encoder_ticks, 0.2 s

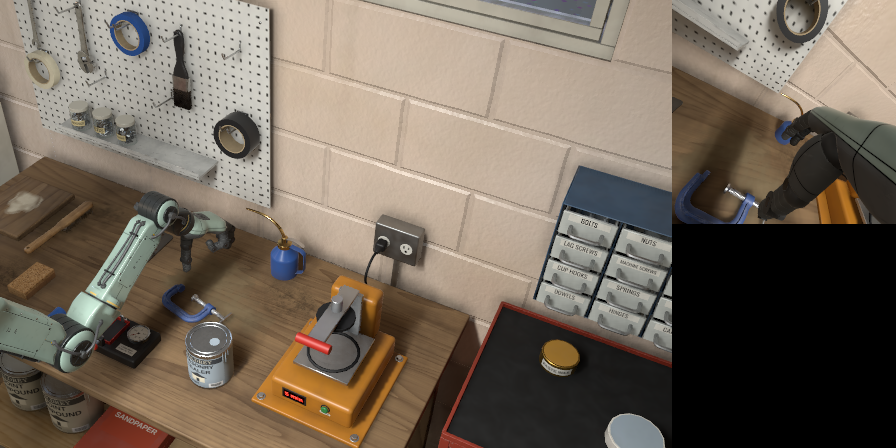R joints -40 27 95 -7 -83 9, 592 422 188, 4 2 -100, 87 49 5, 103, tips 20 -5 149, 30 117 150, 8 117 150, -13 48 80. Torso joints 768. Camera 397 -982 1437, 28 72 -63, 95 -32 5
1592,2359,3133,1967,1098,2153,103,20,-5,149,30,117,150,8,117,150,-13,48,80,768

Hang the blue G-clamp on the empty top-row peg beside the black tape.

1570,2304,3129,1959,1159,2168,103,20,-6,148,30,117,150,8,116,150,-13,48,80,768
